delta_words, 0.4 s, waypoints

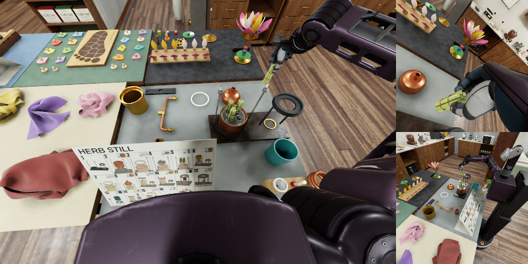R 279 315 444, 0 100 0, 17 -1 99, 17, tips 12 23 104, 20 52 105, 5 52 106, -8 35 47, -18 35 43. Base. Camera 619, 0 88 47, 100 0 0

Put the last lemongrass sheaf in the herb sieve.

R left 105 up 15 near 25 ccw 23 close 15t500512497i499495498m500493497r500500500l501499501 B500500500
